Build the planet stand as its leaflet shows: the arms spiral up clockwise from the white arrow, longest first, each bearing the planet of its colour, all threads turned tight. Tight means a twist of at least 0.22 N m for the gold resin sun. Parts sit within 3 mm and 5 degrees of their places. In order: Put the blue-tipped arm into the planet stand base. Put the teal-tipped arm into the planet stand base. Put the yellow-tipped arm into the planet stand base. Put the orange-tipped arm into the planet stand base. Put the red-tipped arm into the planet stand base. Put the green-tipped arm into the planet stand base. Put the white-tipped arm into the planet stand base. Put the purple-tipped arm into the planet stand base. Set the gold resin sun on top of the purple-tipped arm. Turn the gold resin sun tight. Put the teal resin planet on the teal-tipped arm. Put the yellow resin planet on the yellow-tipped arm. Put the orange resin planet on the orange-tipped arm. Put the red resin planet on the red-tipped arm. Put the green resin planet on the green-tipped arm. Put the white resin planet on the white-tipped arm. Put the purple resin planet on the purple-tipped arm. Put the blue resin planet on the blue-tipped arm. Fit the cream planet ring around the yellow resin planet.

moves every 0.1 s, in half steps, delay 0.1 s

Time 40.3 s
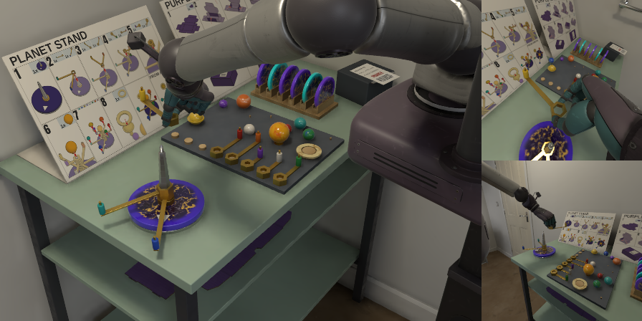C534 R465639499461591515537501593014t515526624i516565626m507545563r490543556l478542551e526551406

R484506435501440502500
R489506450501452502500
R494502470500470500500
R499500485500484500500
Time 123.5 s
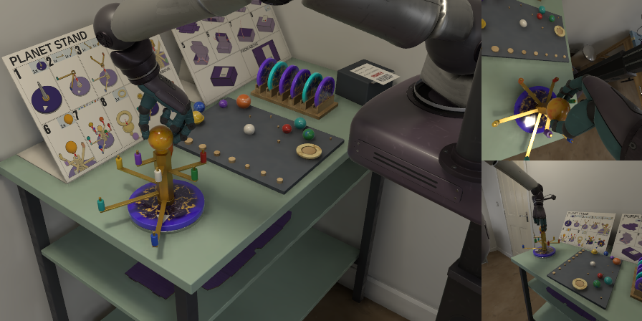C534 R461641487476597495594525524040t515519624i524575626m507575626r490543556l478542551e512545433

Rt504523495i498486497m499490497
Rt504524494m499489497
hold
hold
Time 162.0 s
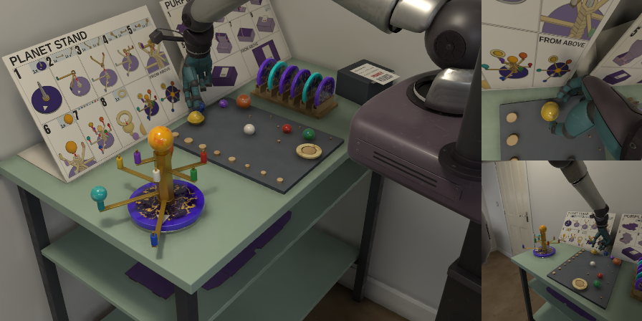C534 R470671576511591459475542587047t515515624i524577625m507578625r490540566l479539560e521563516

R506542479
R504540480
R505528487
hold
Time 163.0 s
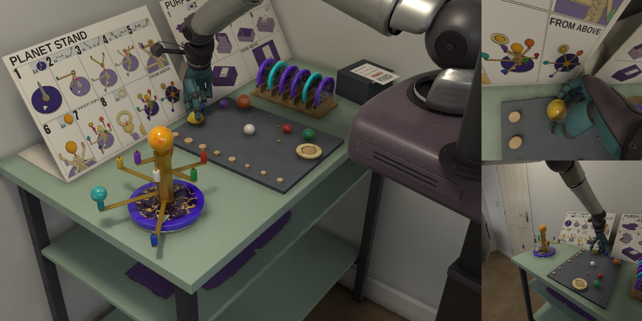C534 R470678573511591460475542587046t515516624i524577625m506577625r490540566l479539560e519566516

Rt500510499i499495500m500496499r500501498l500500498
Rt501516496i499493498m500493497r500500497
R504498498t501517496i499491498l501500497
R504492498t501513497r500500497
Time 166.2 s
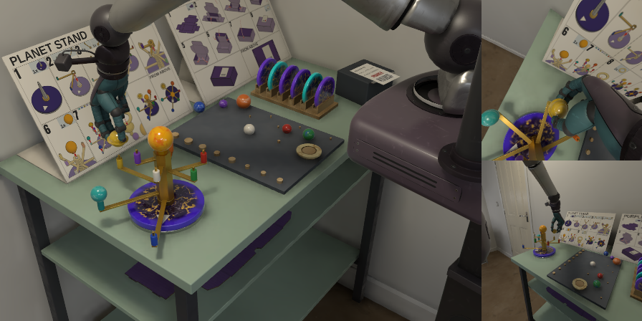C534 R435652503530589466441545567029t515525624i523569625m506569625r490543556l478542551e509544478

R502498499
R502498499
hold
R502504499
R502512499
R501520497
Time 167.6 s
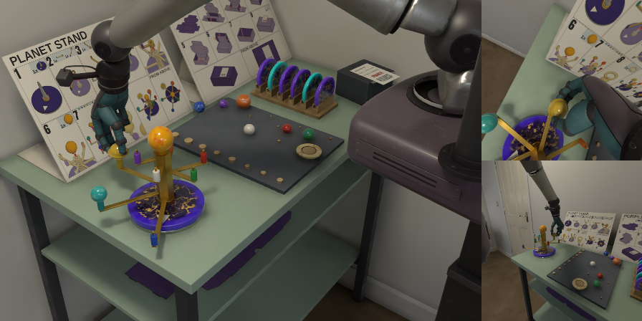C534 R435659503530589466440545566029t515525624i523569625m506569625r490543556l478542551e507549478

hold
hold
Rt500507499i500497500m500497499
Rt501500500i501500500m500499500
Rt500498500i500502500m500502500
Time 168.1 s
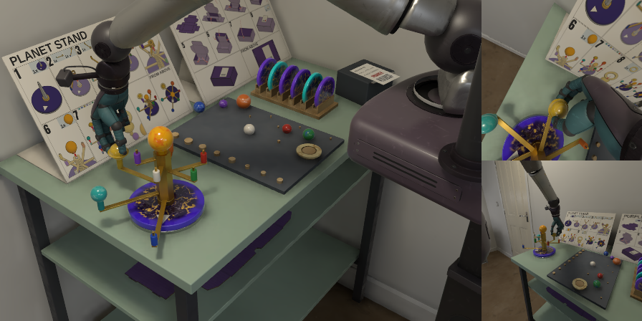C534 R435659503530589466440545566030t515525624i523569625m506569625r490543556l478542551e507549479

R503494501t500496500i500504500m500504500
R497478508t500491500i500510500m500510500r500499502l500499501
R496460520500502500500t500491500i500508500r500497503l501497503
R517448554504512505500t500494500m500505500r500498506l500499504
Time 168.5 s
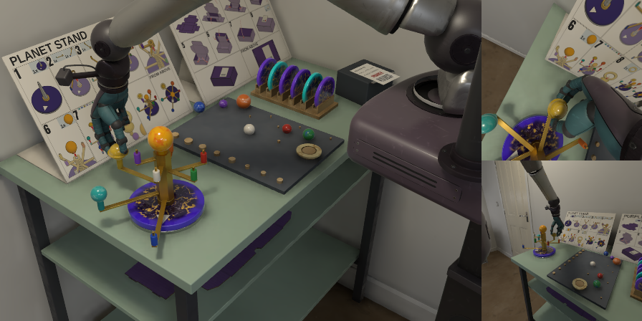C534 R435658503530589466441545566043t515518624i524576625m506576625r490542557l478541551e507549479

R547450588510524506500r500499504l500499503
R580458619513534509500r500500503l500501504
R602470633516542510500r500500502l501499504
R613484636519546511500r500500502l501499504
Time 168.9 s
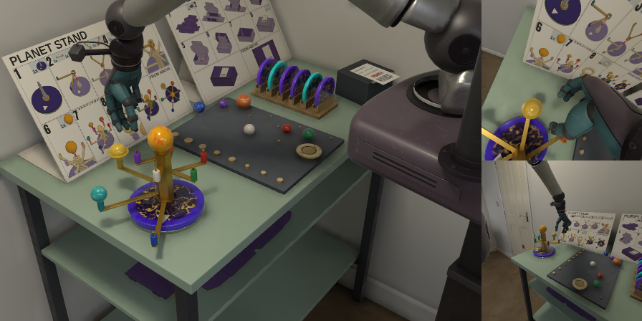C534 R441651517523592467448540575050t515514624i523579625m506579625r490540562l478540556e510542481

R617496639519546511500r500500502
R617508639520546508500r500500502
R617516639521546507500r500500502
R616526637521546506500
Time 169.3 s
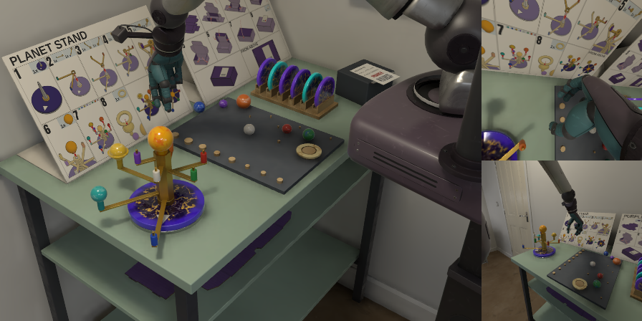C534 R458651539510596472467529590050t515514624i523579625m506579625r490540565l479539559e515535484

R615534635522546505500
R615542635521546503500
R613546632521546501500
R611550633522546500500
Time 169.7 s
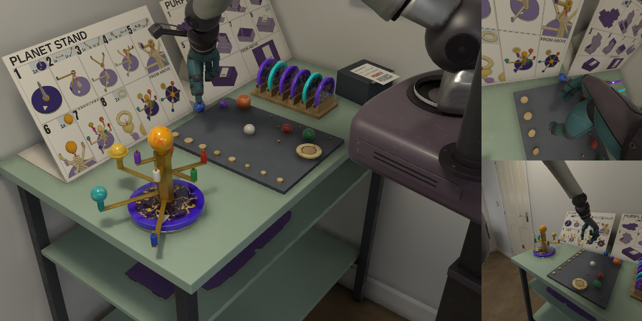C534 R476657561502598482491518598050t515514624i523579625m506579625r490540566l479539559e514538488

R608550630521546498500
R602548624521542498500
R593544613519538498500
R578536591517532498500
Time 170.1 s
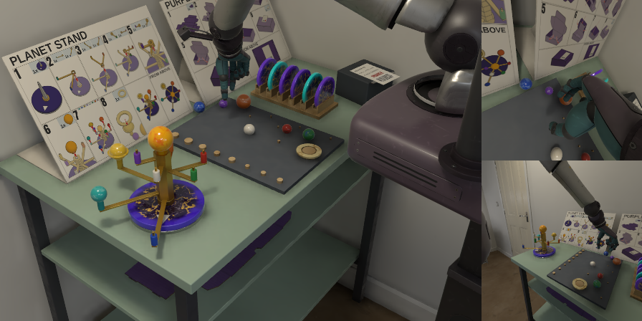C534 R492665582499600493515507599050t515514624i523579625m506579625r490540566l479539559e511550494

R562528572513526498500
R540518545
hold
hold
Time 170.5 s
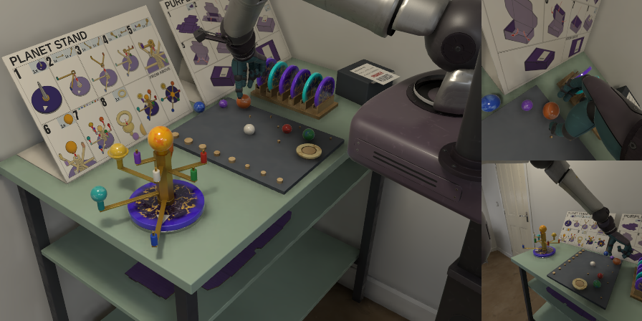C534 R501669593500600499528501596050t515514624i523579625m506579625r490540566l479539559e510560499

hold
hold
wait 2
R500516500
R497534499
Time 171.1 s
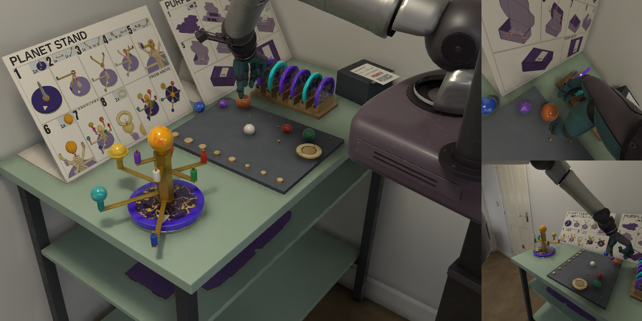C534 R502670594500600500528500596050t515514624i523579625m506579625r490540566l479539559e510562500

R497548499
R500548500
R502534499
hold
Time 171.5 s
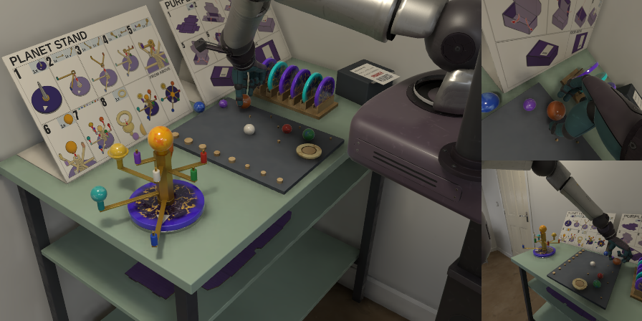C534 R501677594500600500528500596050t515514624i523579625m506579625r490540566l479539559e509567500

hold
hold
hold
Rt500506500i500494500m500494500
Rt500502500i500499500m500499500
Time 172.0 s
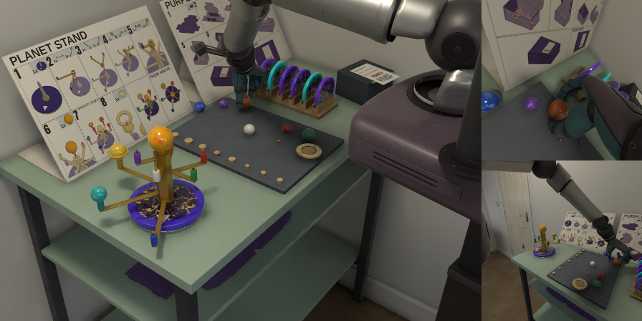C534 R501678594500600500528500596050t515514624i523579625m506579625r490540566l479539559e509569501

Rt500503500i500499500m500499500r500500499l500500499
Rt500504500i500495500m500496500r500500501l500500501
Ri500495500m500495500l500500501
Rt500504500i500495500r500500501
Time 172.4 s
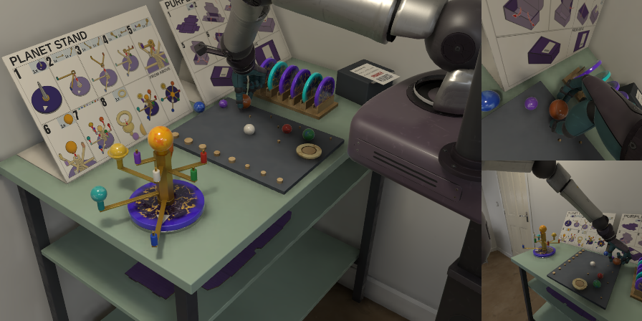C534 R501678594500600500528500596040t515519624i524574625m506575625r490540566l479539560e509569501

Rt500504500i500495500m500495500
Rt500504500l500500499
Rt500502500i500499500m500499500r500500499
Rr500501498l500500498
Rl500501498
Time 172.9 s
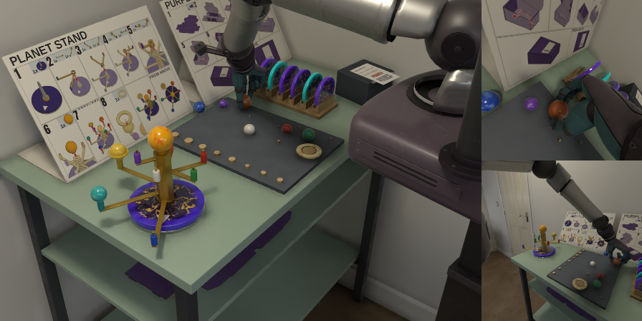C534 R501678594500600500528500596035t515521625i524571626m506571626r490540566l479539559e509569501

R503496501t500505499i500497499m500498499r500501498
R503490501r500500498l501500498
R503484501
R504476498
R499462489
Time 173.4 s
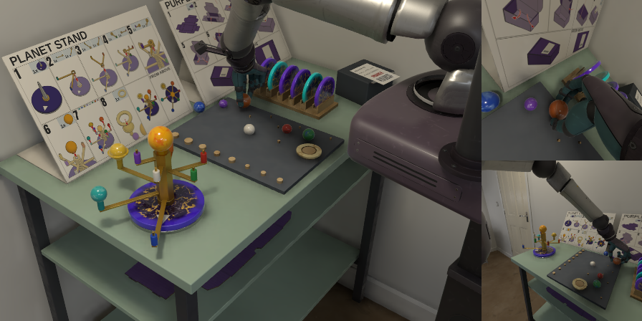C534 R501677594500600500528500596034t515522624i524570625m506571625r490541563l479539557e509568501

R491450478500496500500
R480446459500492500500
R472452438500488500500
R465460424500484500500
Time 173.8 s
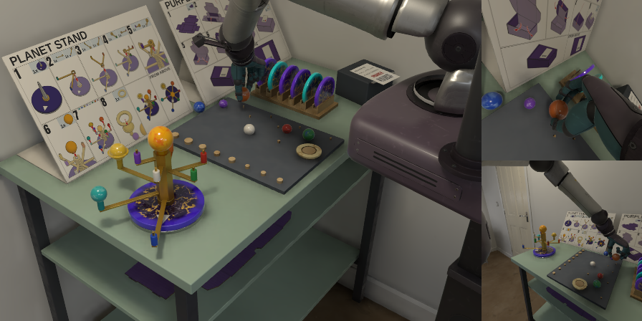C534 R500671591500600500527500596034t515522624i524570625m506571625r490541563l479539556e509562497

R461464415500484500500
R460468413500484500500
R459472411500484500500
R460472413500482500500
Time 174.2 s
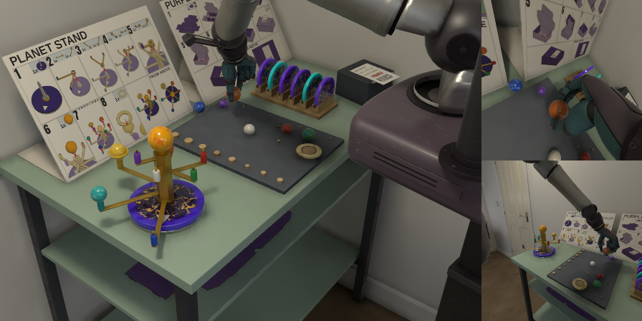C534 R493665579500600500519500598034t515522624i524570625m506571625r490541563l479539556e507554487

R459474411500482500500
R461474410500482500500
R459476411500482500500
R459476411500482500500
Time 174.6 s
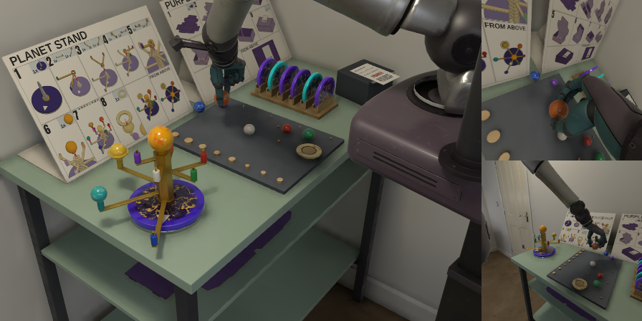C534 R487661565500600500509500600034t515522624i524570625m506571625r490541563l479539556e506549475

R460476413500482500500t501504500
R459476411500484500500
R461476410498484501500
R459476411498484501500
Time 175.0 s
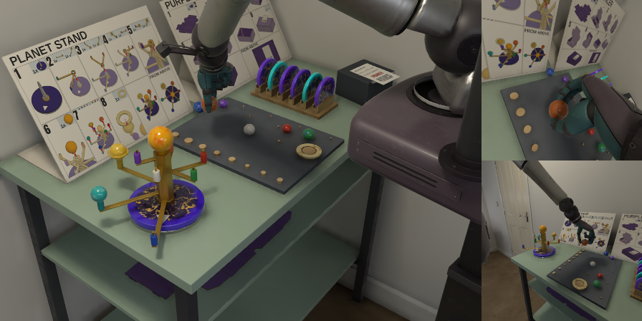C534 R480657551500600501499499600034t515521625i524570625m506571625r490541563l479539556e507545463

R459476411500482500500
R459476411500482500500
R459476411499482498500
R459476411499482498500
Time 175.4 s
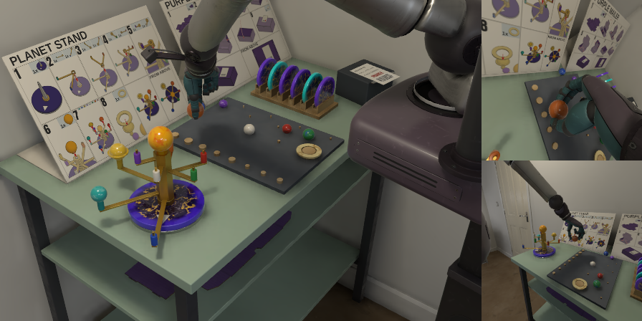C534 R473654537500600500490500600034t515521625i524570625m506571625r490541563l479539556e509541452

R460476413500482500500
R462476418500484500500
R468480425498486501500
R471482436498488501500
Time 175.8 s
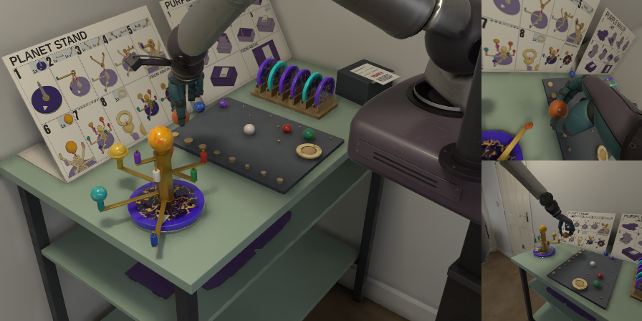C534 R466650523500600500480500598034t515521625i524570625m506571625r490541563l479539556e512539443

R476486447498490501500
R485488465
R495494480500496500500
R499496494
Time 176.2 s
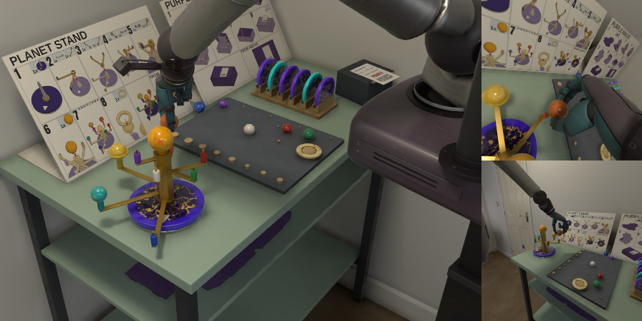C534 R461648514500600500475500597034t515521625i524570625m506571625r490541563l479539556e514537437

hold
hold
hold
R504508500
R506516499
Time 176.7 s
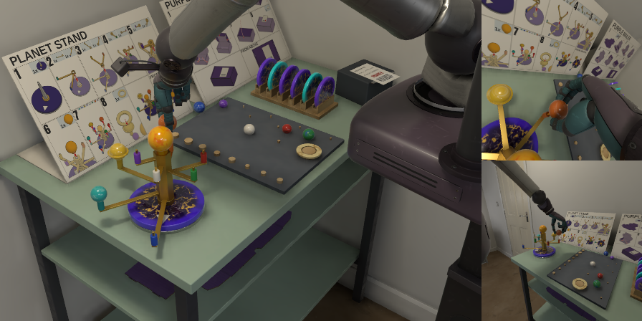C534 R461648513500600500474500597034t515521625i524570625m506571625r490541563l479539556e515537437

R506526499
R506526499
R504526500
R502522499
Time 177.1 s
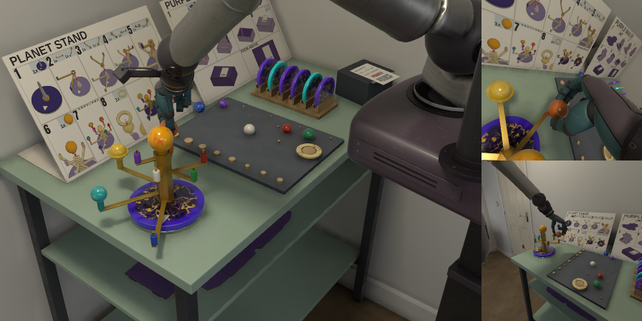C534 R461652513500600500474500597034t515521625i524570625m506571625r490541563l479539556e513539437

R502520499
R502516499
hold
hold
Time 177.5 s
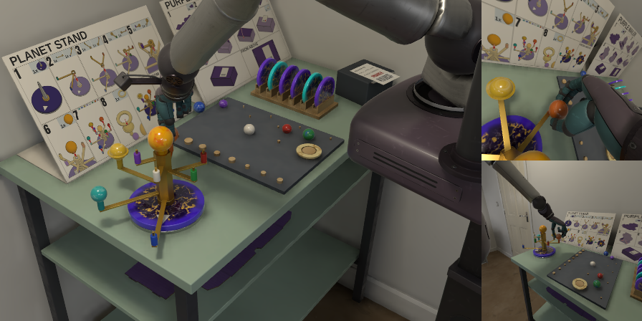C534 R461655513500600500474500597034t515521625i524570625m506571625r490541563l479539556e512542437

hold
Rt500503499i500499500m500499500
Rt500501500
R504498500501500502500t500499500i500501500m500501500
R504494500t500497500i500503500m500503500
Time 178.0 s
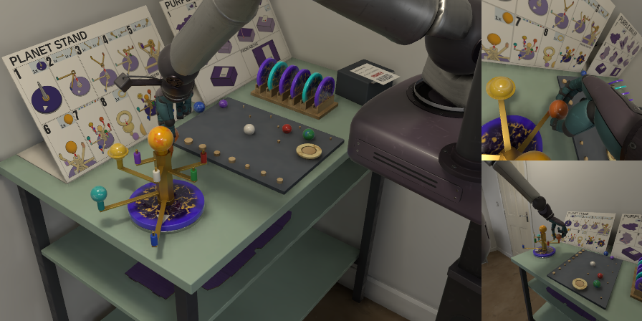C534 R461655513500600500474500597035t515521625i524571625m506571625r490541563l479539556e512543437

R504478500t500495500i500505500m500506500
R510462506500502500500t500492500i500508500m500508500r500500502l500500501
R541466529500510500500t500495500m500505500l500500502
R581484556500520500500
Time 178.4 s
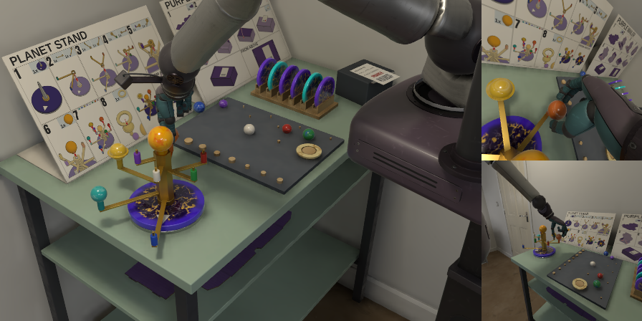C534 R461653513499600500474500597045t515516625i524576625m506577625r490540563l479539557e513541437

R615510582500528500500r500500502l500500502
R632530594500532500500
R639542599500534500500
R642546600500536500500
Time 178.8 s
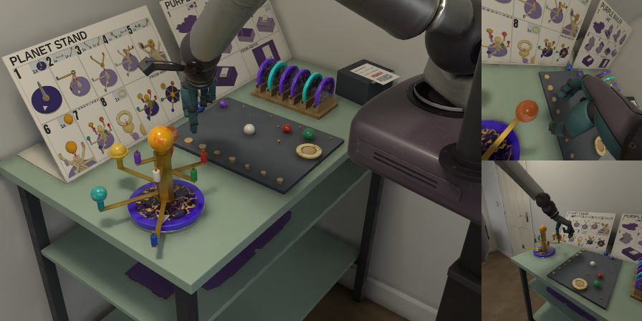C534 R476653523500600500486500599051t515514625i524579625m506579625r490540566l479539559e512538442

R642548600500536500500
R642550600500536500500
R642550600500534500500
R639552599500534500500
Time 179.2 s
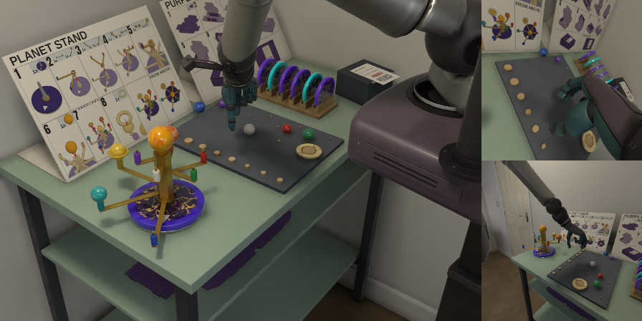C534 R498660539500600500506500600051t515514625i524580625m506579625r490540566l479539559e508542455

R631548592500532500500
R621544584500530500500
R600536569500524500500
R580526555500520500500
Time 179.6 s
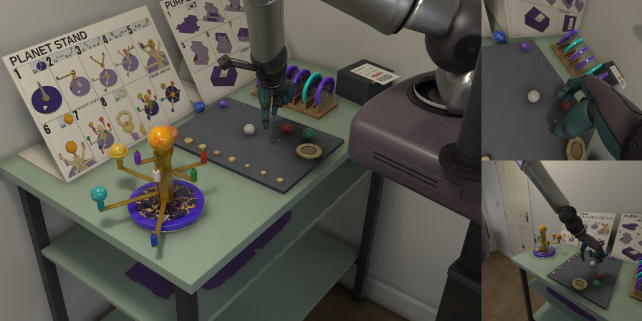C534 R518669554500600500523500597051t515514625i524580625m506579625r490540566l479539559e506547473

R552516533
R528508517
hold
hold
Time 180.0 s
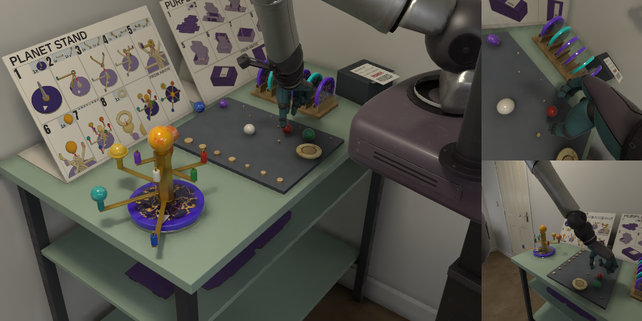C534 R528672561500600500532501595051t515514625i524580625m506579625r490540566l479539559e507550483

hold
R503516501t500506500i500495500m500495500
R503534501
R503546501i500495500m500495500
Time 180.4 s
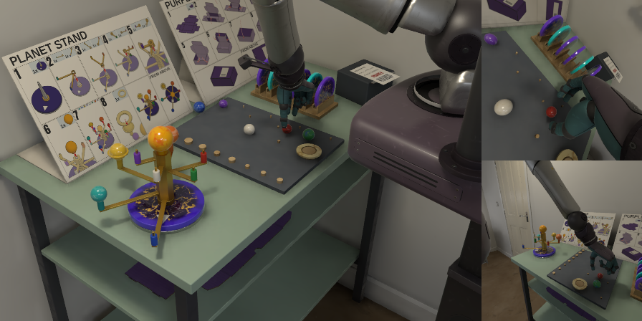C534 R529673562500600500532500595046t515516625i524577625m506577625r490540566l479539559e507551484

R504544500t500501499i499499500m500499500
R504530500t500509498i499495499m500496499r500500499l500500499
Rt500503500i500497500m500498500r499500500l500500501
Rt500508499i500496499m500496499r500500499l500500499
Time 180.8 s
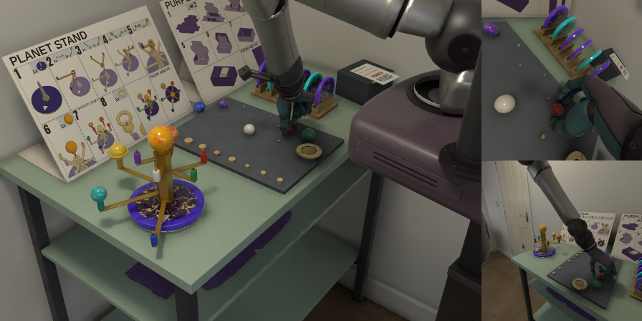C534 R529680562500600500532500595035t515523624i523572625m506573625r490540566l479539559e506557485

Rt500498501i500501501m500501501r500500501l500500501
R502500499i500501500m500500501
hold
hold
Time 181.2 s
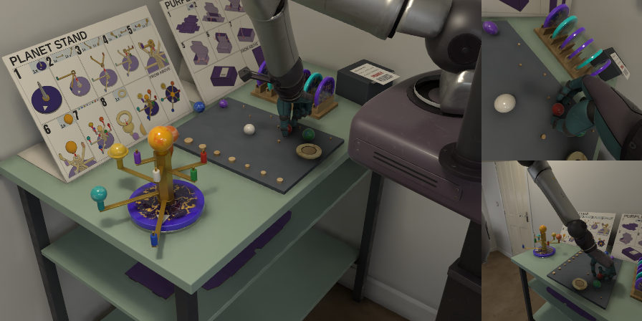C534 R529680562500600500532500595034t515523624i524572625m506572626r490540566l478539560e505558485

hold
Rt500506500i500489501m500489500
hold
Rt500506500i500493500m500494500
Rt500505500i500496499m500497499
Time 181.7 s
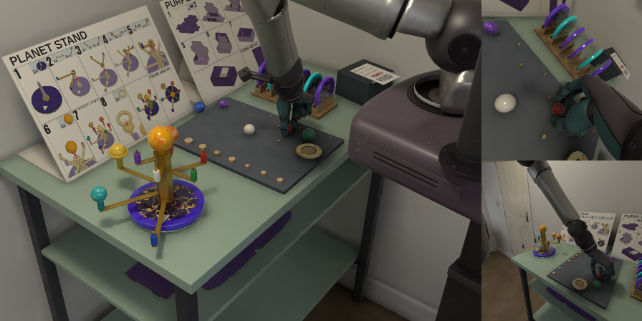C534 R529680562500600500532500595023t515526625i524564626m506564626r490540566l478539560e505558485

Rt500503499i500496499m500498499r500500499
Rt500504499i499495499m500496499r500500497l501500498
R503496501t500505498i499495499m500496499l501500497
R503492501t501506499r500500497
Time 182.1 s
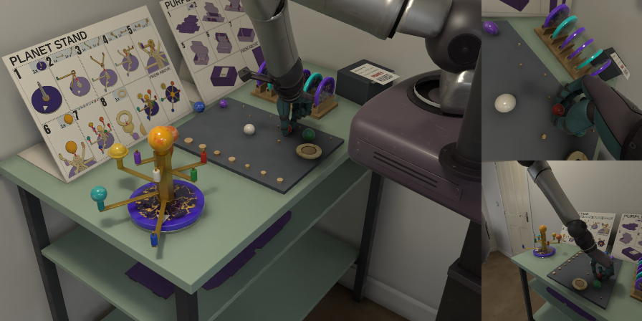C534 R529680562500600500532500595019t515527625i524562626m506561625r490540565l479539560e505558485

R503488501m500498499r500500497l500500498
R503482501
R500470496
R494456487500498500500r500501499l500501499
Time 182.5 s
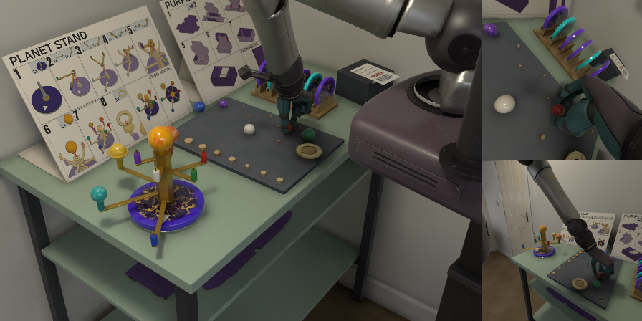C534 R529679562500600500532500595018t515527625i524561626m506561625r490540562l479539556e506556485

R482446473500496500500
R469446455500492500500
R458452441500488500500
R450458429500486500500
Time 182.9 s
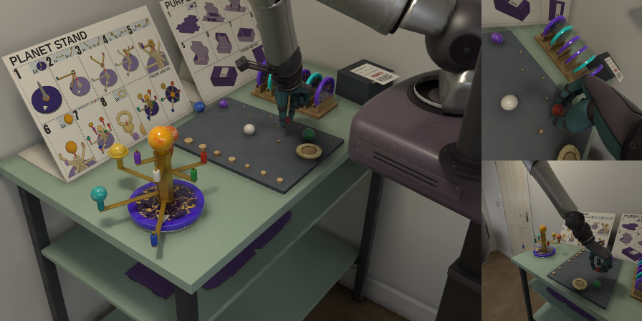C534 R526672558500600500530500595018t515528625i524561626m506561625r490541561l479540555e507550480

R446462426500484500500
R447464423500484500500
R447466423500484500500
R445466424500484500500
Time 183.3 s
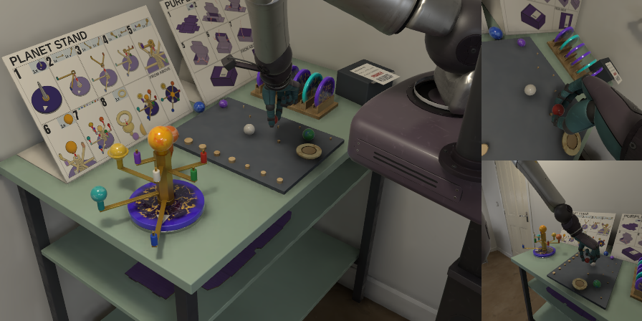C534 R518665547500600500522500597018t515528625i524561626m506561625r490541561l479540555e507544466

R444468422500484500500
R444470422500484500500
R444470422500484500500
R444470422500484500500
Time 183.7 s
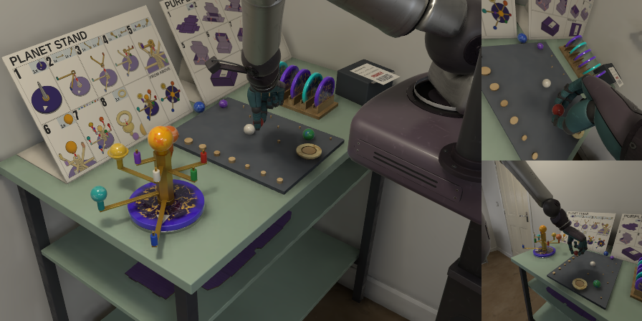C534 R508660535500600500514500599018t515528625i524561626m506561625r490541561l479540555e509541451

R444470422500484500500e532478424
R446470422500484500500e534480428
R446470422498484501500e536480431
R444470422498484501500e536484431
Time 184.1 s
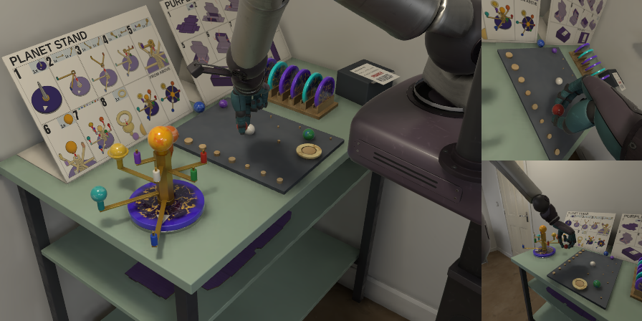C534 R499656523500600500505500600018t515528625i524561626m506561625r490541561l479540555e514538438

R444470422498484501500e537488435
R444470422500484500500e538488437
R445472424500484500500
R451472431500484500500
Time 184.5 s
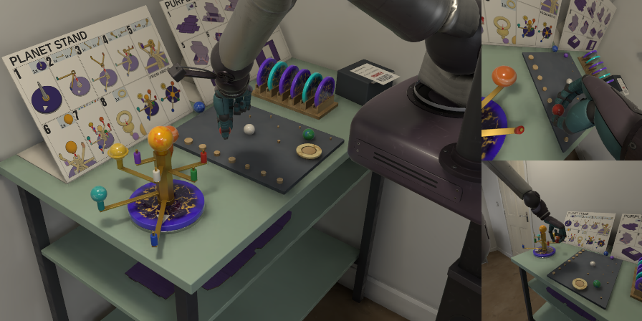C534 R490651510500600500496500600018t515528625i524561626m506561625r490541561l479540555e520536427

R457476439500486500500
R464480449500488500500
R474486461
R487490477
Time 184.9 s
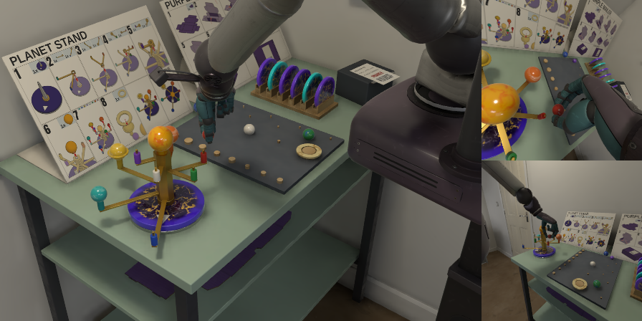C534 R482647500500600500488500599018t515528625i524561626m506561625r490541561l479540555e525534420

hold
hold
hold
R503508501
